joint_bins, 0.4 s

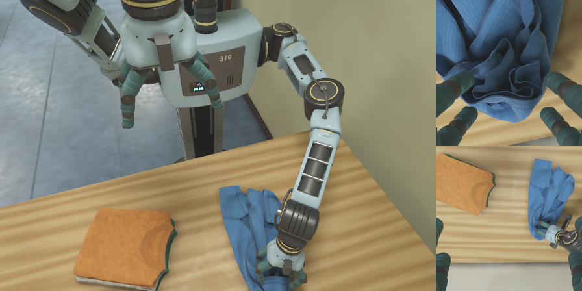R joints 156 16 -127 57 -32 115 124, 430 -155 1317, 0 0 -100, 0 100 0, 112, tips 19 -66 131, 19 66 131, -19 66 131, -19 -66 131. L joints 91 3 -110 47 -81 58 107, 648 14 868, 28 -14 -95, 47 88 0, 61, tips 19 39 131, 19 -38 131, -19 -38 131, -19 38 131. Torso joints 660. Base. Camera 706 -171 1567, -57 19 -80, 30 95 1

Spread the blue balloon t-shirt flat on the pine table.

130 138 131 152 127 116 123 247 128 131 129 128 122 130 128 122 130 128 134 130 140 138 131 144 133 143 125 145 128 128 128 128 126 128 128 127 128 128 129 128 128 128 128 128
